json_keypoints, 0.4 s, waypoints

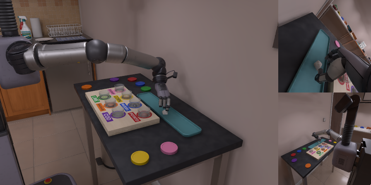R 550 -435 887, 0 0 -100, -42 -91 0, 22, tips 14 15 90, 14 63 92, 5 36 62, -8 34 55. Base. Camera -11 -1090 1336, 50 77 -40, 83 -55 -2
{"arm": {"points": [550.2, -435.5, 1007.0, 558.7, -416.4, 887.0, 540.9, -454.4, 887.0], "thumb": [13.7, 15.2, 90.4], "index": [13.8, 62.9, 91.9], "middle": [5.1, 36.5, 62.3], "ring": [-8.4, 33.9, 55.2]}, "base": [0.0, 0.0, 0.000]}

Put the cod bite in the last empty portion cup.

{"arm": {"points": [551.3, -436.1, 980.9, 560.4, -417.2, 860.9, 541.8, -454.8, 860.9], "thumb": [13.7, 15.3, 90.4], "index": [14.0, 62.9, 91.8], "middle": [5.1, 36.5, 62.4], "ring": [-8.4, 33.8, 54.5]}, "base": [0.0, -0.2, 0.000]}
